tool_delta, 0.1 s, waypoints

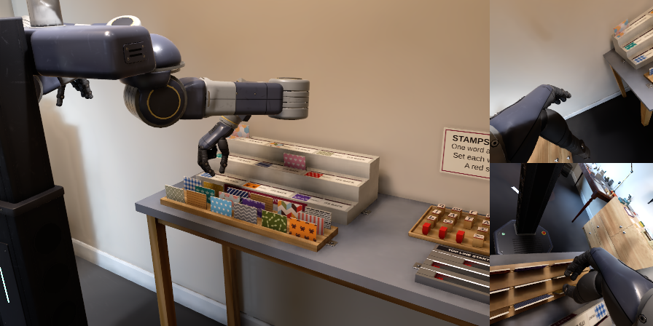R -105 469 1278, 7 100 1, -97 7 -23, 13, tips 15 33 125, 24 61 126, 6 61 126, -9 40 66, -22 39 60. L -537 270 1431, 0 100 0, -48 0 -88, 96, tips 15 12 123, 21 -106 124, 4 -106 125, -13 -107 122, -28 -104 102. Base. Camera 589, -2 33 94, 100 5 0

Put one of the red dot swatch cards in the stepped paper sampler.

R503532508493498457501t500500500i500500500m500500500r500500499l500500500 L500500499500500500500 B500500500
